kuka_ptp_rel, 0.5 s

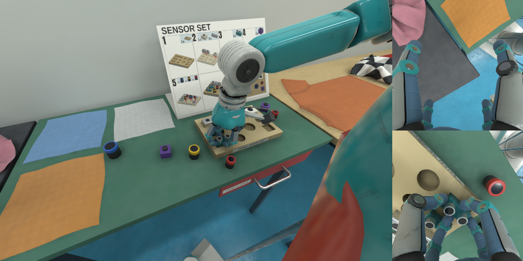R joints 24 62 -58 120 50 -77 -11, 301 -309 817, 2 0 -100, 32 95 0, 43, tips 0 -29 122, 13 0 123, 0 28 122, -18 0 123. L joints 79 59 -73 103 -88 85 -42, 459 233 1050, 0 -1 -100, -21 -98 1, 126, tips 0 73 123, 73 0 123, 0 -73 123, -73 0 123. Torso joints 538. Base. Head -42 44. Camera 137 -55 1136, 53 -48 -70, -67 -74 0

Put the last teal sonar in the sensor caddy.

R: GRIP(56.8)
R: SET_thumb({thumb_x 0.0, thumb_y -17.3, thumb_z 2.7})
R: SET_index({index_x 13.4, index_y 0.0, index_z 4.8})
R: SET_middle({middle_x 2.0, middle_y 16.3, middle_z 3.3})
R: SET_ring({ring_x -14.1, ring_y 0.0, ring_z 4.2})
